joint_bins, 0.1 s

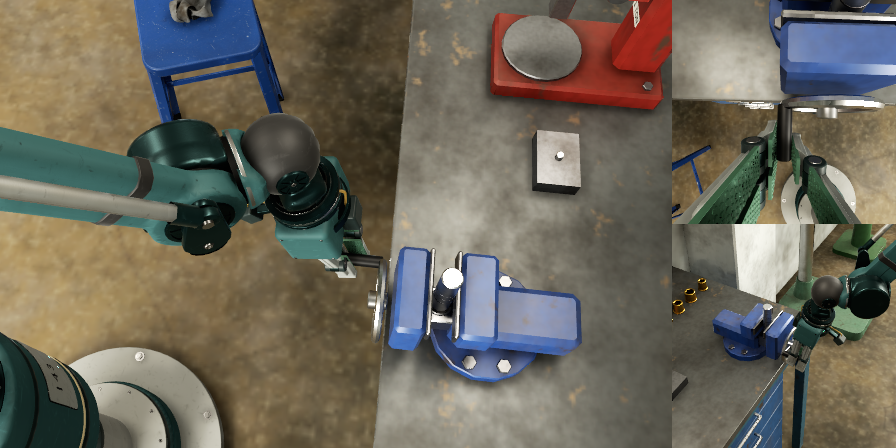R joints 16 12 143 -7 78 29, 605 -203 82, 16 -18 -97, -70 -71 1, 16. Torso joints 148. Camera 402 -443 957, 24 31 -92, 78 -62 -1

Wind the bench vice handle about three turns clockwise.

133 122 122 129 127 123 0 128
